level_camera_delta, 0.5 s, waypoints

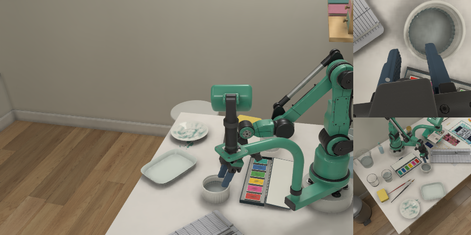R 83 728 881, -35 94 1, -16 -7 98, 30. Camera 819, -4 50 87, 100 8 0

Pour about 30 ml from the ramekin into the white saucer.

R495519495500500500500
